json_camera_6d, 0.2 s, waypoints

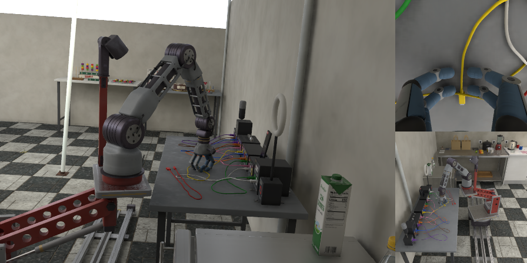R 20 200 1987, -7 98 21, -78 8 -62, 20, tips 19 -18 130, 18 18 131, -18 18 131, -18 -18 131. Base. Camera 1420, 7 -97 -21
{"arm": {"position": [0.020, 0.200, 1.987], "rotation": [0.624, 0.205, -0.754, -0.778, 0.077, -0.623], "gripper": 0.020, "thumb": [0.019, -0.018, 0.130], "index": [0.018, 0.018, 0.131], "middle": [-0.018, 0.018, 0.131], "ring": [-0.018, -0.018, 0.131]}, "base": [0.000, 0.000, 0.000]}

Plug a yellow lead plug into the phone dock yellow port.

{"arm": {"position": [0.018, 0.197, 1.990], "rotation": [0.623, 0.206, -0.755, -0.779, 0.077, -0.622], "gripper": 0.020, "thumb": [0.019, -0.018, 0.130], "index": [0.018, 0.018, 0.131], "middle": [-0.018, 0.018, 0.131], "ring": [-0.018, -0.018, 0.131]}, "base": [0.000, 0.001, 0.000]}
